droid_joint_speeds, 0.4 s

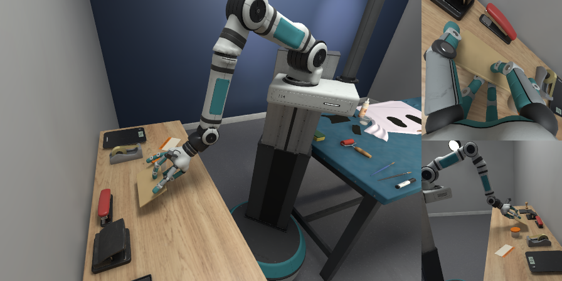R joints 35 59 109 12 -40 105, 566 -399 1043, 56 -55 -62, -81 -54 -24, 111, tips 0 -90 147, 9 -3 146, 53 73 147, -6 9 148, -9 -4 149. Torso joints 971. Camera 1040 19 1595, -78 -34 -53, -41 91 3

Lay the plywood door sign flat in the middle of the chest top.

[0.00, 0.04, -0.02, 0.00, -0.01, 0.00, 0.39, 0.000, 0.000, 0.000, 0.000, 0.000, 0.000, 0.000, 0.000, 0.000, 0.000, 0.000, 0.000, 0.000, 0.000, 0.000, 0.000]
